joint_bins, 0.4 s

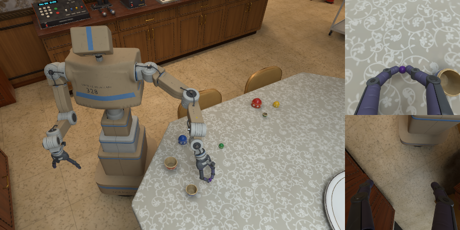R joints 28 -8 -3 89 -13 -115 -72, 432 -202 -4, 0 0 -100, 0 100 0, 126, tips 0 -74 146, 0 74 147. L joints 76 58 -79 56 -59 -25 -144, 514 626 50, 35 36 -87, 71 -70 0, 13, tips 0 15 146, 0 -15 147. Torso joints 441. Base. Camera 1157 463 1191, -70 -3 -71, -4 100 -1

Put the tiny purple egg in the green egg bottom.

128 128 128 127 128 128 128 255 128 128 128 128 128 128 152 150 143 184 70 114 166 0 128 128 128 128 128 128 128 128 128 128
